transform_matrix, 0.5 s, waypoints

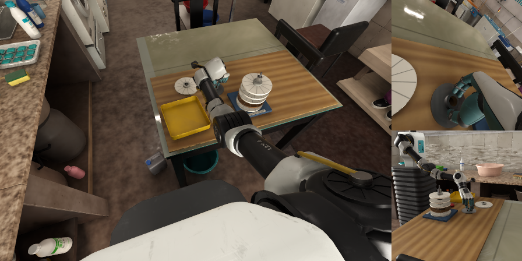R 659 -333 32, 0 0 -100, 75 -66 0, 35, tips 15 20 124, 23 70 125, 6 69 125, -10 43 56, -22 42 51. Base. Camera 71 -25 670, 48 -16 -86, -31 -95 1
matrix: 0.660 0.751 -0.002 0.659 0.751 -0.660 0.000 -0.333 -0.001 -0.001 -1.000 0.032; gripper: 0.035; thumb: 0.015 0.020 0.124; index: 0.023 0.070 0.125; middle: 0.006 0.069 0.125; ring: -0.010 0.043 0.056; little: -0.022 0.042 0.051
base: 0.000 0.000 0.000

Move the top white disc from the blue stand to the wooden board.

matrix: 0.666 0.746 -0.002 0.659 0.746 -0.666 0.000 -0.332 -0.001 -0.001 -1.000 0.067; gripper: 0.062; thumb: 0.015 0.008 0.125; index: 0.024 0.086 0.125; middle: 0.006 0.086 0.125; ring: -0.010 0.040 0.063; little: -0.021 0.040 0.057
